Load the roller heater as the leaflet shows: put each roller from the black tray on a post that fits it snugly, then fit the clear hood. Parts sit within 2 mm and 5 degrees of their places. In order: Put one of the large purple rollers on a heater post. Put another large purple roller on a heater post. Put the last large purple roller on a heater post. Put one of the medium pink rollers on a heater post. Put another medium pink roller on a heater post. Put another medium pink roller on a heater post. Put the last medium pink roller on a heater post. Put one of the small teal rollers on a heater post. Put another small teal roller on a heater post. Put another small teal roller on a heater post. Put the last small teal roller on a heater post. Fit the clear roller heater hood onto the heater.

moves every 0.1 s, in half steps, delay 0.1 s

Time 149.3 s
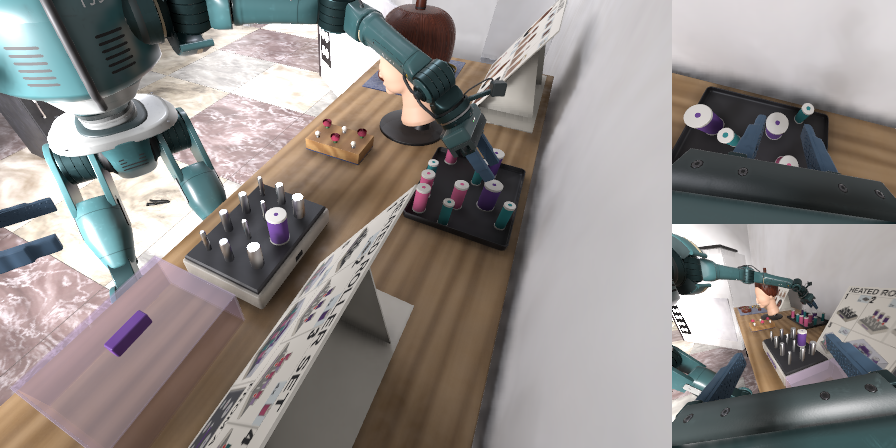C547 R407585333580509559560479423110e318616349 L582613395563570468456499410049e501559471

L506508503
hold
hold
L506516494
L511532491e504506475
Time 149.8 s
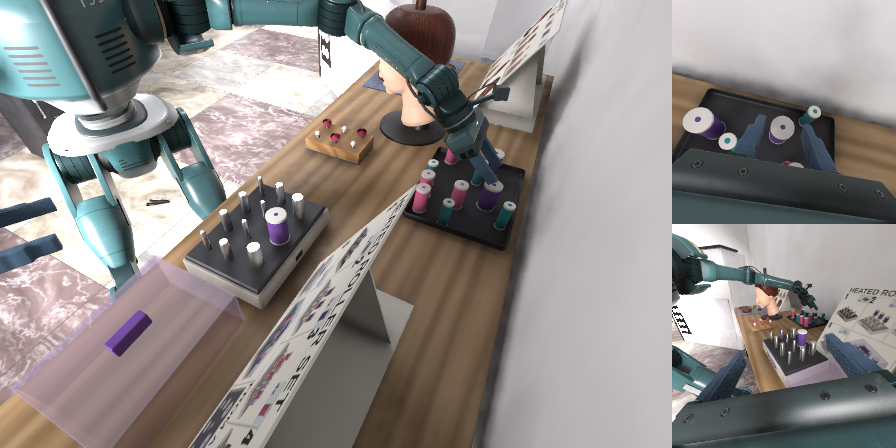C547 R407585333580509559560479423110e318616349 L584615395564570468456499410049e501560469

L512544489
L512542493500498500493
L507536496
L503522498
L502510499
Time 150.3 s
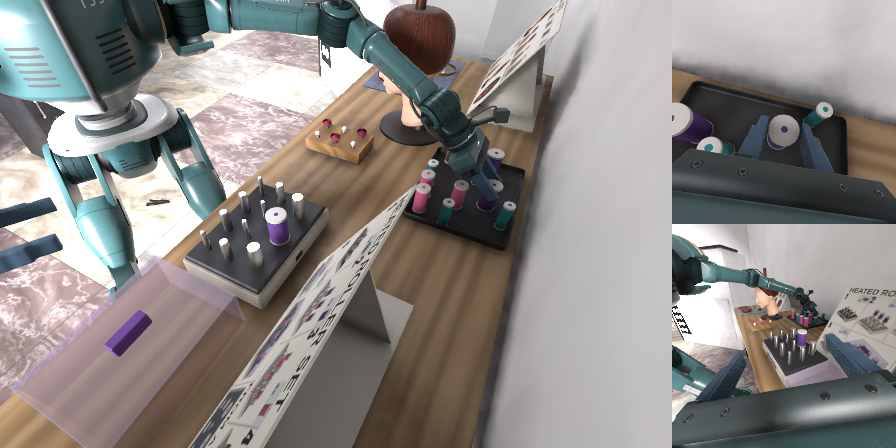C547 R407584333580509559560479423110e318616349 L587625393564570469457500410042e502563462

hold
hold
L498500501500500500488
hold
hold
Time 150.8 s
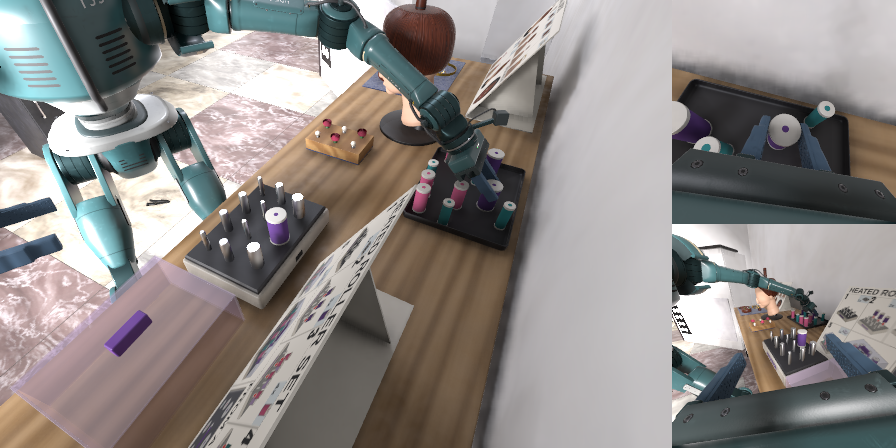C547 R407585333580509559560479423110e318616349 L587626393564570469457499410037e502564462

hold
L500496500500500500491
L500480500
L499456498
L496426498
L489406497
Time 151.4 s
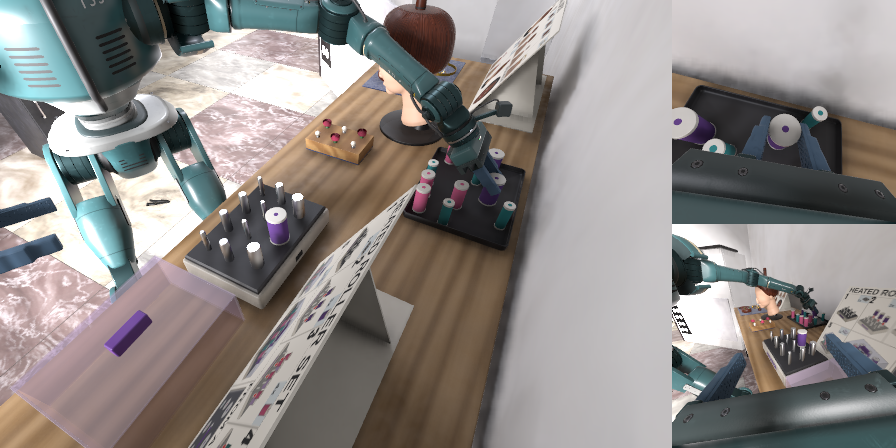C547 R407585333580509559560479423110e318616349 L586619393564570469457499410037e502562463

L471402494500504500500
L452412488500508500500
L430432482500512500500
L411454477500514500500
L400476474500518500500
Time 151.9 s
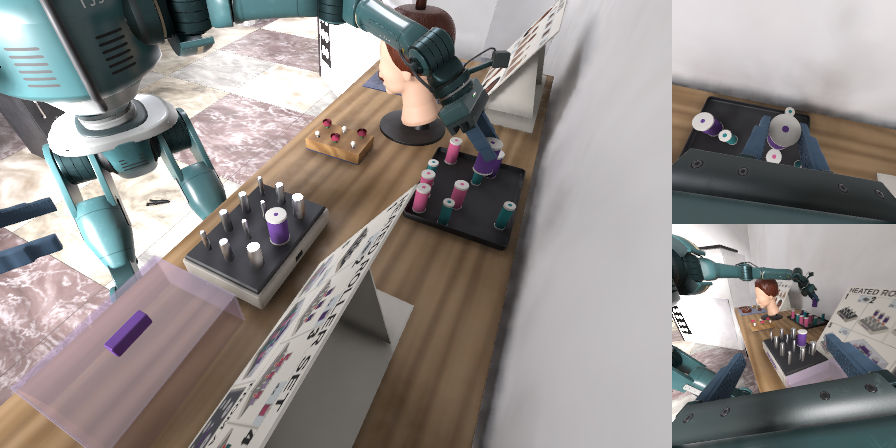C547 R407585333580509559560479423110e318616349 L574597390562570465451500413037e501555473

L395490473500520500500
L393500474501522502500e492494530
L392502472499524503500e493494525
L393502469498524501500e496498516
L393504466500524500500e500502507
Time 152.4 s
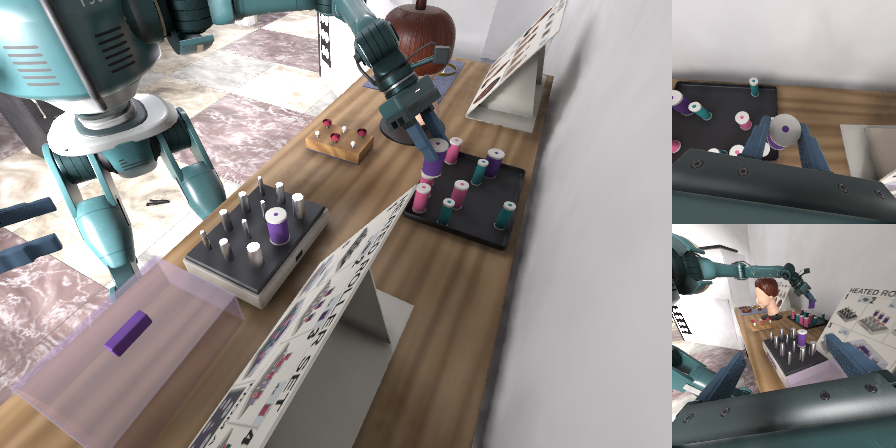C547 R407585333580509559560479423110e318616349 L545594383554570453435500424037e498554482

L393504462501526502500e501500497
L397502460501526502500e505500488
L395502454500526500500e509500479
L400500449500526500500e510500469
L403500447500526500500e511500459
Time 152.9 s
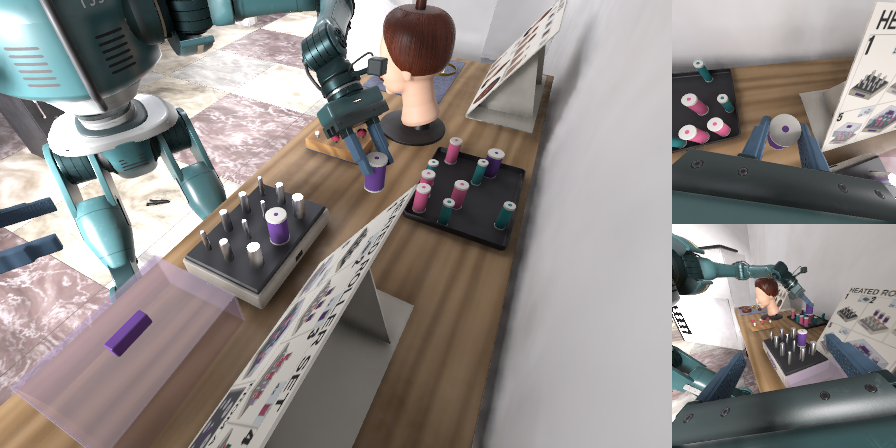C547 R407585333580509559560479423110e318616349 L517595372542570442419500442037e499554480

L404500444499526503500e512500449
L406502443499524503500e513498442
L406500443500522500500e511498434
L406500443500520500500e508500426
L405502443500520500500e505500421
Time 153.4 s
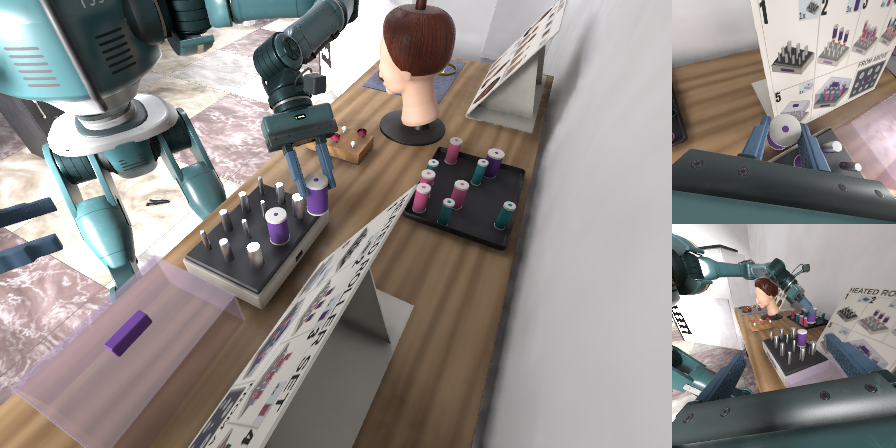C547 R407585333580509559560479423110e318616349 L491595357528570434408500461037e502554466

L407504447500518500500
L409506450500516500500
L428506463
L451506475
L474504487498502501500
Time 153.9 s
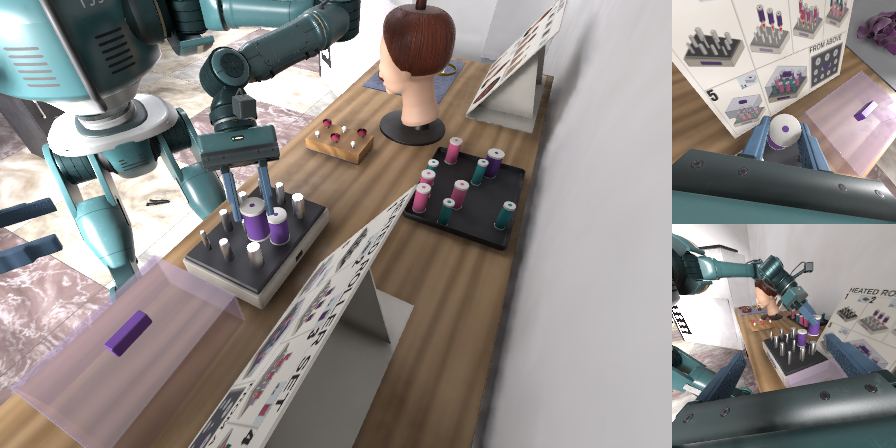C547 R407585333580509559560479423110e318616349 L468596345519570431404500473037e501555445

hold
hold
L500512500
L500524500
L502526499e497506495
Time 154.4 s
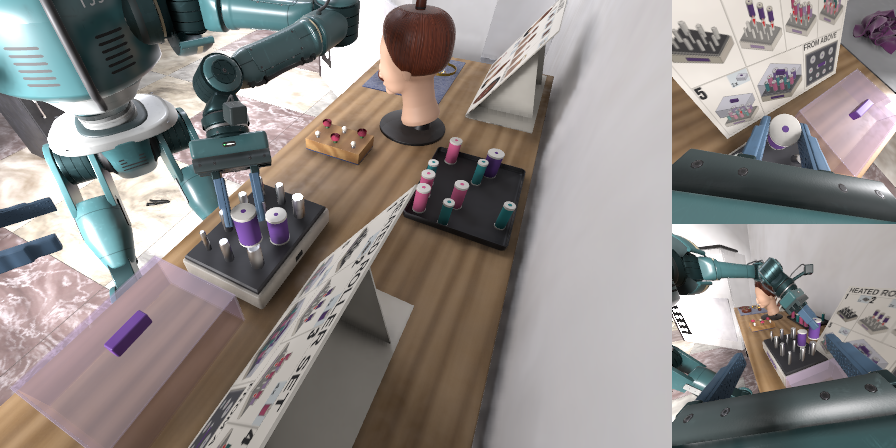C547 R407585333580509559560479423110e318616349 L466598343519570431404500474037e501556442

L500520500
L500516500
L500516500
L500510500
hold
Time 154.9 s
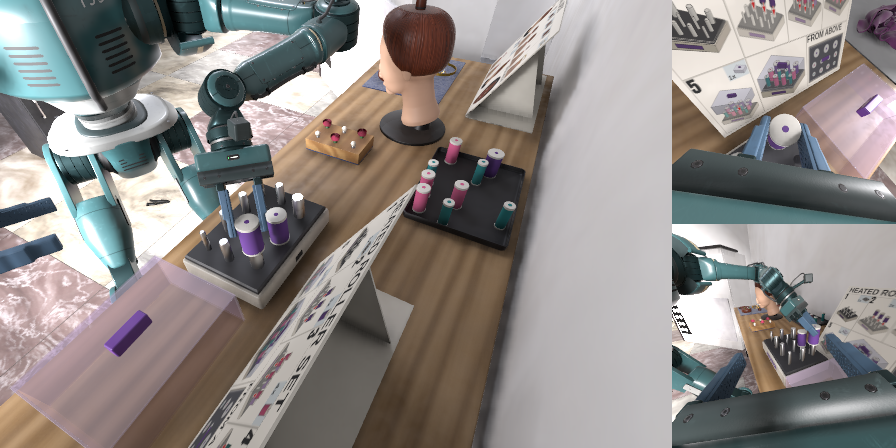C547 R407585333580509559560479423110e318616349 L466603343519570431404500474037e501558442

hold
hold
L500514500
L500530500
L500540500
L500540500
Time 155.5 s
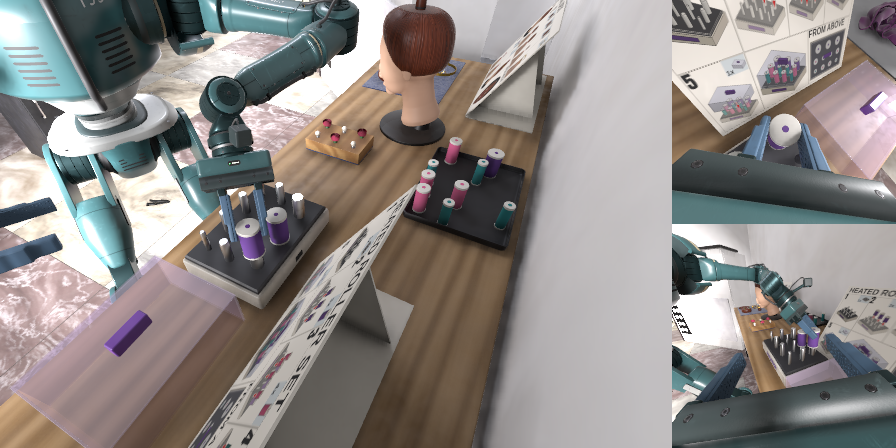C547 R407585333580509559560479423110e318616349 L466607343519570431404500473037e501560442

L501534502
L501524502502500499512
L500510500
L498504501500500500500
L500500500
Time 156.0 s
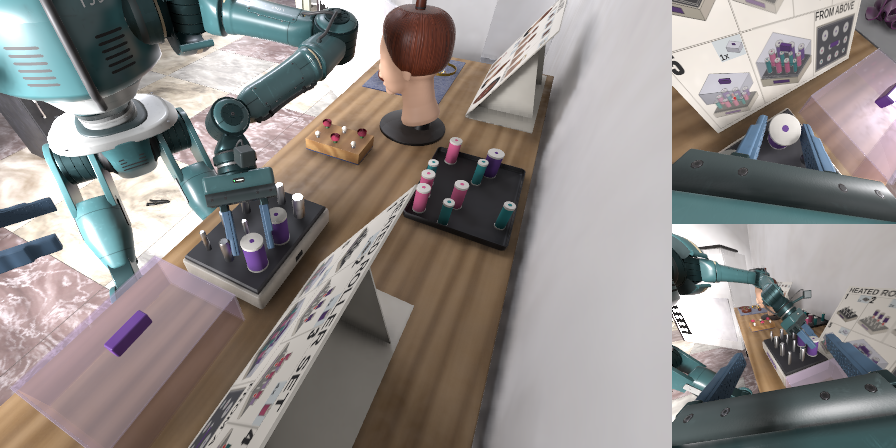C547 R407585333580509559560479423110e318616349 L466614343519570431404500474049e500564441

hold
hold
hold
L499472505e505476504
L502446515
L530444529500498500500
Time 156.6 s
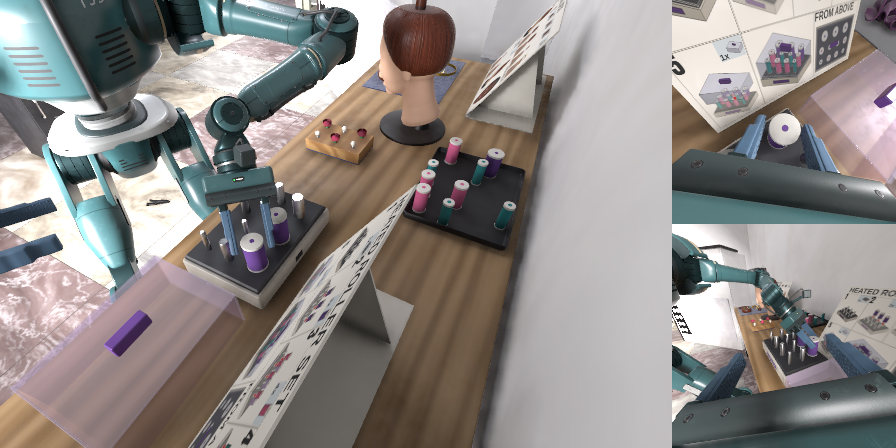C547 R407585333580509559560479423110e318616349 L466612344519570431404500473049e500563441

L565458541500494500500
L586476550500486500500
L590492552500480500500
L595500554500474500500e498494573
L596504556500470500500e495492563
